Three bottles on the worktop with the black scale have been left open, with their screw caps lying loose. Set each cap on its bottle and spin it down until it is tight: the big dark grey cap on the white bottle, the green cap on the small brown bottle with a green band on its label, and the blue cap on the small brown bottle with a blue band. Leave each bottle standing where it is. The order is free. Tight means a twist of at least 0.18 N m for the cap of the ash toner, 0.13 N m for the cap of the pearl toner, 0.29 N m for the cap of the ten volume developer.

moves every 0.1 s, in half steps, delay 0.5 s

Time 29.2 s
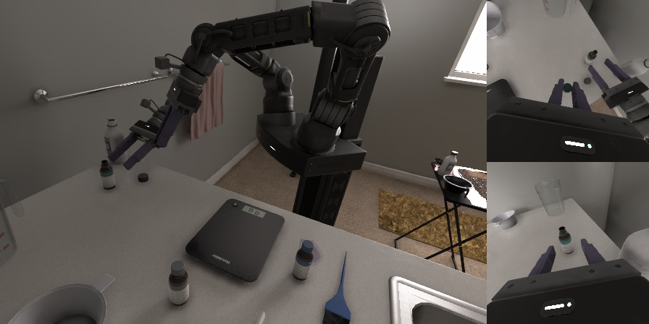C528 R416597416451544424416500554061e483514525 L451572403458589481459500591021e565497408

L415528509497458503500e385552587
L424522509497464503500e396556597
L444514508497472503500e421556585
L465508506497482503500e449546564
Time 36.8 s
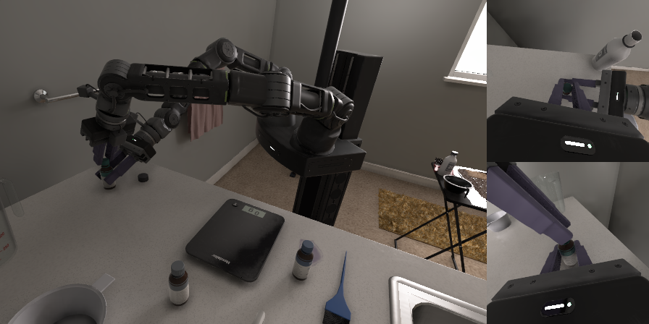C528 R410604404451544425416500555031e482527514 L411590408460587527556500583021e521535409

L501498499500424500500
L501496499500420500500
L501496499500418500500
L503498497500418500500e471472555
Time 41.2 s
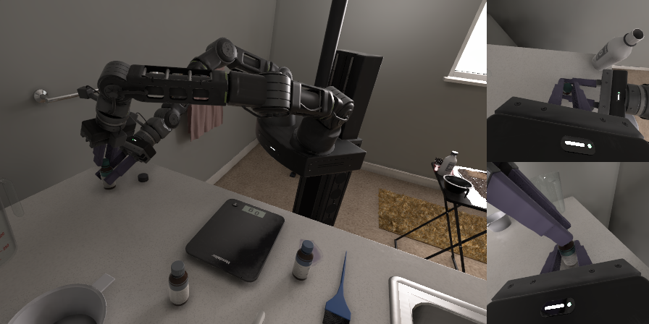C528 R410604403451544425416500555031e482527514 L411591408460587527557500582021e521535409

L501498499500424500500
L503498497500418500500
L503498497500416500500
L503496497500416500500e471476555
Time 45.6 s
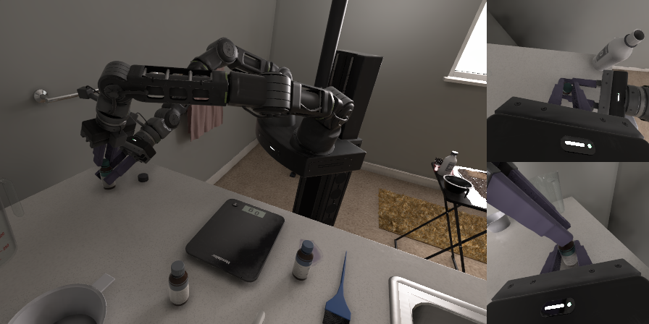C528 R410604403450544425417500556031e483527514 L411591408460587527556500583021e521536409

hold
hold
R504498501500498500536 L502498504500502500533
hold
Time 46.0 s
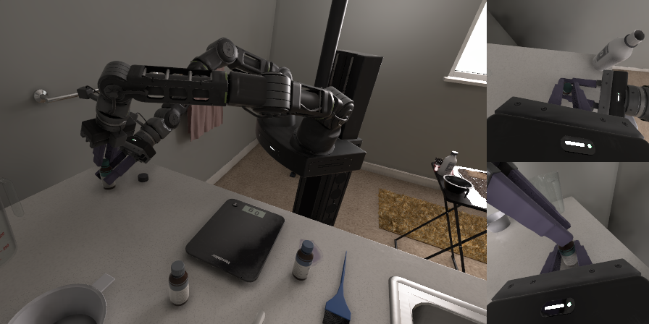C528 R410604403450544425417500555031e483527514 L411591408460587527556500583021e521536409

hold
R501498501
hold
hold
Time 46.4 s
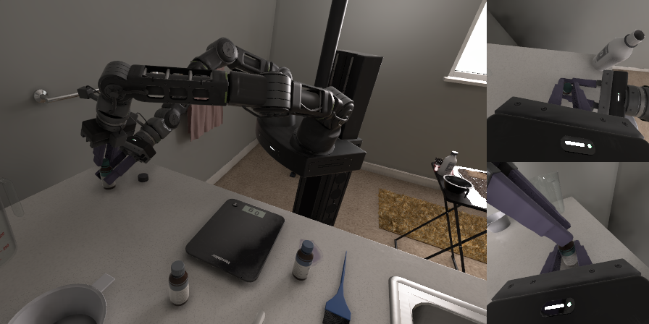C528 R410604404450544425417500556031e483527514 L411591408460587527555500583021e521535409

hold
hold
hold
hold
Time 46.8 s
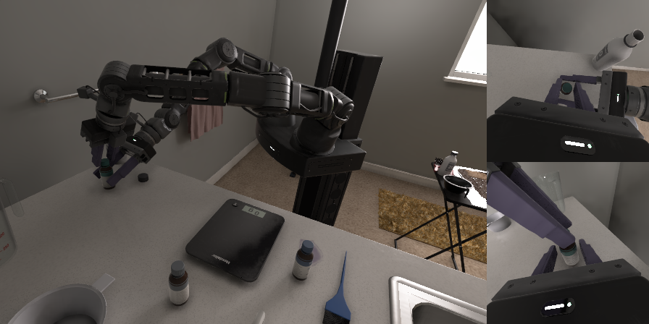C528 R410604403451544425416500555058e482527514 L411591408460587527556500583034e521536409

hold
hold
R509490517
R517482529
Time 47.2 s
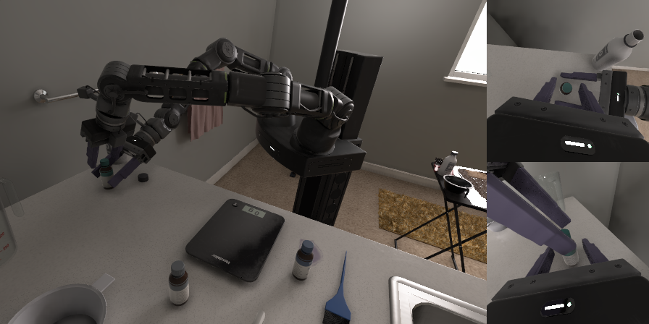C528 R410604403451544425416500555067e482527514 L411591408460587527556500583054e521536409

R524474542
R530466550 L503496503
R530448555499496501500 L503482503
R528434561499494501500 L504466504501498501500
R527424565497492500500 L512444511503488506500
R524420568497490500500 L520430516505476510500
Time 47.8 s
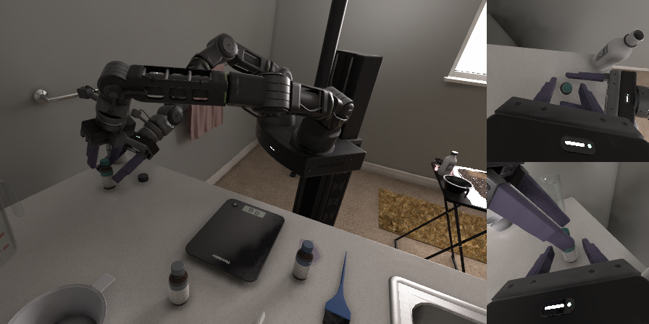C528 R413602407451544425416500555067e483523516 L411591408460587527556500583054e521536409

R515432569499490501500 L529444521505466513500
R507448566499488501500 L533466523506460517500e589432468
R501462564496488502500 L535482524506458517500e583432484
R494476563496488502500 L535496524505460515500
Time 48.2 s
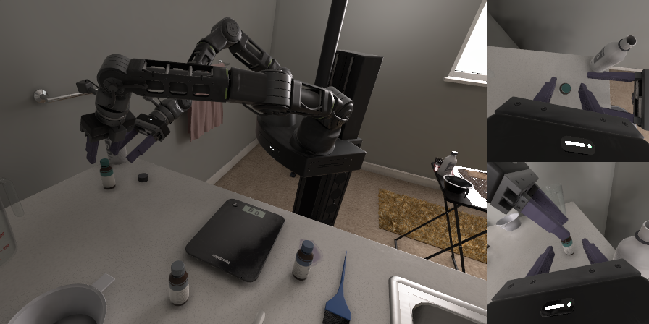C528 R419590420452543423415500553067e485510528 L411586409459587527555500584054e521534410

R490488561496486502500 L535510524503462517500
R487494561496484502500 L533514523503462517500
R481498553496488502500 L528518517502470513500
R475504542496494502500 L519524512500478508500
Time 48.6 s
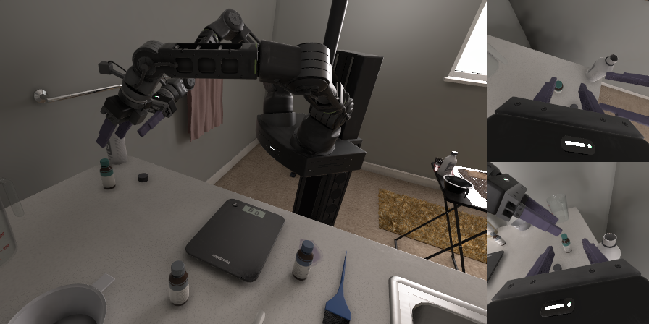C528 R421577435458541419411500546067e486503549 L417576412443580517530501596054e538519402

R480512528496494502500 L517530508502482507500
R483516525496492502500 L519530506502482507500
R484516526497492500500 L520530508500482506500
R480524525497492500500 L517534508499482507500
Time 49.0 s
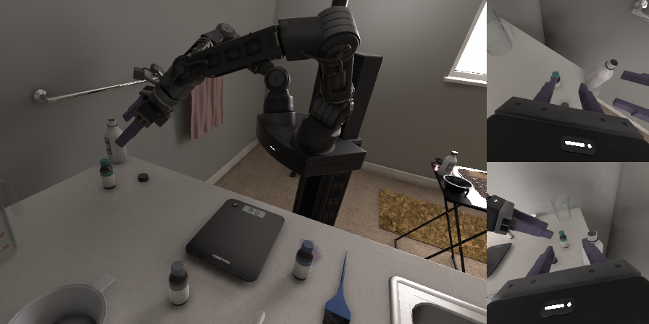C528 R419575448466539414407500537067e480516574 L424578417431572500501501600054e550502408

R467548521496490502500 L517552505498482509500
R458564516496490502500 L513558507499486507500
R466556510497494500500 L504546504500492506500
R483534503500496500500 L503528503500496503500
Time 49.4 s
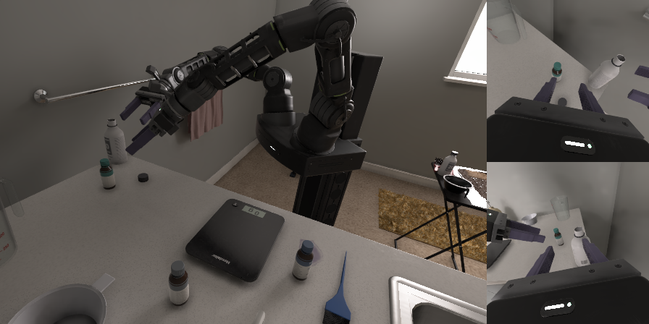C528 R414578455470537412405500532067e477540587 L428585419428568491487500599054e550494418

R494512500 L504512501
R500500500
hold
hold
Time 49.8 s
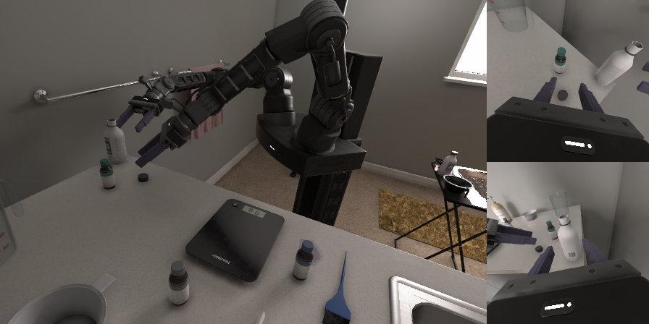C528 R406589459476534409403500525067e476563587 L431596420426565482476500597054e545498416

hold
hold
hold
L503500497
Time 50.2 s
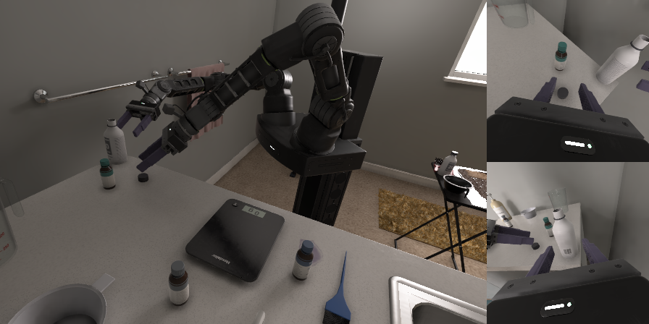C528 R405592460478534409403500524067e476568585 L431599421426564481475500597054e543500414

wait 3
R502502489499500501519 L503508497
R503506473 L504520493
R498512455 L504534493
R492518444 L504542496
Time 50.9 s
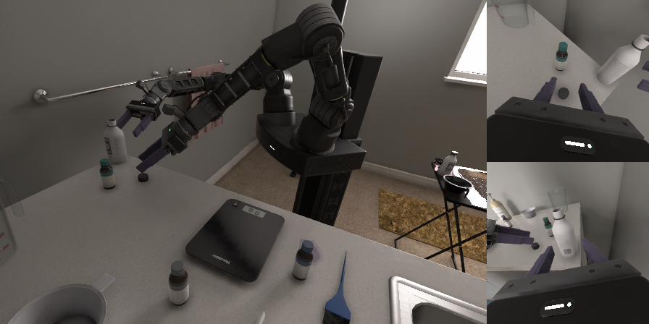C528 R405592460477535409403500524067e476568585 L431599420426564481475500597054e543501414

R491520445 L503536497
R492516452 L503522500
R494512465 L503510503
R496508478
